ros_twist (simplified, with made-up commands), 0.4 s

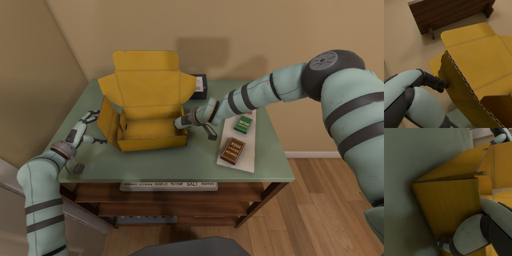R 571 -34 16, 53 -3 -85, 3 100 -1, 4, tips 10 30 103, 16 47 103, 3 48 104. L 532 241 92, 59 -54 -60, -68 6 -73, 81, tips 12 10 103, 18 -87 105, 4 -89 105. Base. Camera 120 -9 536, 64 -9 -76, -12 -99 1

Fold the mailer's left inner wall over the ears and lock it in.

right_twist: {linear: {x: 0.000, y: 0.001, z: 0.000}, angular: {x: 0.00, y: 0.00, z: 0.00}}
right_gripper: {position: 0.000}
right_thumb: {thumb_x: 0.000, thumb_y: 0.000, thumb_z: 0.000}
right_index: {index_x: 0.000, index_y: 0.000, index_z: 0.000}
right_middle: {middle_x: 0.000, middle_y: 0.000, middle_z: 0.000}
left_twist: {linear: {x: 0.000, y: -0.009, z: 0.008}, angular: {x: 0.02, y: 0.02, z: -0.09}}
left_gripper: {position: 0.081}
left_thumb: {thumb_x: 0.000, thumb_y: 0.000, thumb_z: 0.000}
left_index: {index_x: 0.002, index_y: -0.003, index_z: -0.001}
left_middle: {middle_x: 0.000, middle_y: 0.000, middle_z: 0.000}
cmd_vel: {linear: {x: 0.000, y: 0.000}, angular: {z: 0.000}}
